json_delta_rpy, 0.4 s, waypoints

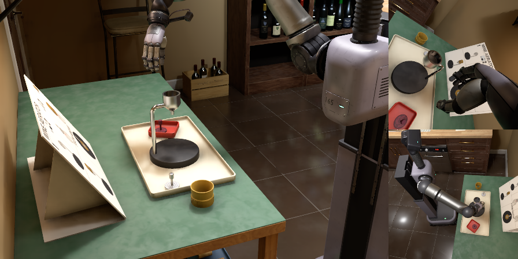R 468 -379 262, 0 0 -100, 71 70 0, 44, tips 12 11 105, 18 68 105, 4 67 106, -10 68 102. Base. Camera 978 755 666, -43 -78 -45, -87 49 -3

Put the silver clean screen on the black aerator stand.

{"arm": {"position": {"x": 64.4, "y": 156.0, "z": 5.5}, "rotation": {"roll": 0.5, "pitch": -0.1, "yaw": -8.9}, "thumb": {"thumb_x": 0.1, "thumb_y": 0.7, "thumb_z": 0.0}, "index": {"index_x": 0.0, "index_y": 0.1, "index_z": 0.0}, "middle": {"middle_x": 0.0, "middle_y": 0.1, "middle_z": 0.0}, "ring": {"ring_x": 0.0, "ring_y": 0.1, "ring_z": 0.0}}, "base": {"forward": -0.1, "left": 0.1, "turn_left": 0.0}}
